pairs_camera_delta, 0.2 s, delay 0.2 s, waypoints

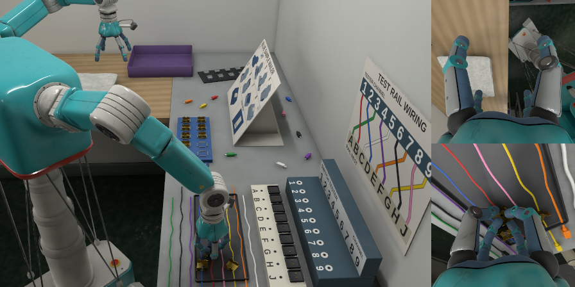R -11 286 1061, -1 81 58, 20 57 -80, 22, tips 0 -18 123, 12 0 121, 0 18 123, -10 0 120. L -390 -345 1501, -2 82 58, 73 41 -55, 126, tips 0 73 123, 73 0 123, 0 -73 123, -73 0 123. Base. Camera 870, 2 -81 -58

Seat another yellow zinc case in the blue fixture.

R: position x=-2 y=-48 z=+8 rotation rx=+0.2 ry=-15.1 rz=-10.7 grip=-15 thumb thumb_x=+0 thumb_y=+7 thumb_z=-3 index index_x=-1 index_y=+0 index_z=-1 middle middle_x=+0 middle_y=-8 middle_z=-4 ring ring_x=+2 ring_y=+0 ring_z=+0 | L: position x=+0 y=+0 z=+0 | base forward=+0 left=+0 turn_left=+0.0
